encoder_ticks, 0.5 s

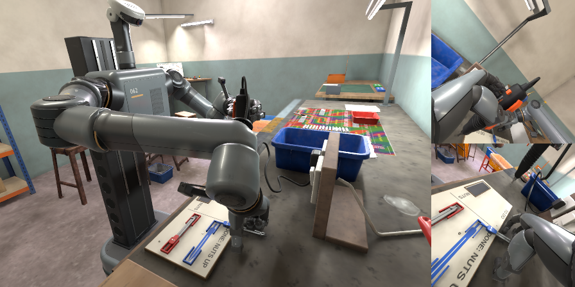R joints 69 63 -68 65 124 -77 -79, 635 -315 8, 2 -6 -100, 1 100 -6, 36, tips 17 11 113, 27 82 114, 6 44 75, -13 40 67. L joints 34 34 -47 120 -2 -31 138, 553 -99 221, 14 -99 -2, -99 -14 -1, 40, tips 16 -18 124, 26 -75 124, 6 -75 125, -13 -39 59. Torso joints 500. Base. Camera 751 -664 370, -42 83 -37, 90 43 -5
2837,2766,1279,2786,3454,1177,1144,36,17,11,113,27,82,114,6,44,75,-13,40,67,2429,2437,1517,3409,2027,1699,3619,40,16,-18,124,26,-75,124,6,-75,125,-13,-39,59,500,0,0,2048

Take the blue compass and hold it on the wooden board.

2837,2768,1279,2789,3454,1178,1145,35,17,10,113,27,82,114,6,44,74,-13,40,67,2429,2437,1518,3410,2026,1699,3619,25,19,-36,121,25,-65,123,6,-67,123,-13,-39,58,500,0,0,2048
